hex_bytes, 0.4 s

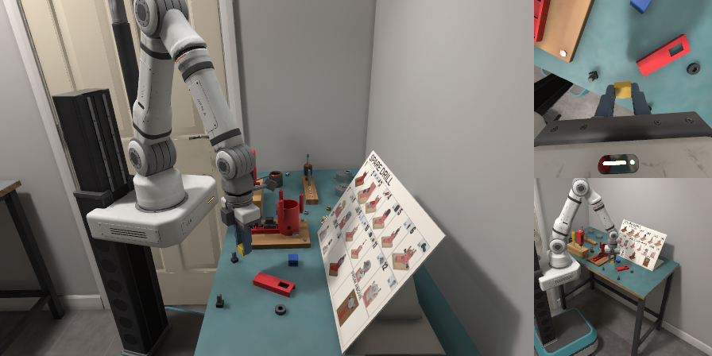R -84 472 682, 0 100 -1, 56 -1 -83, 25. Camera 564, -2 39 92, 100 5 0

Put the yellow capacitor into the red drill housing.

B5946B7C47F2808C5BDA8
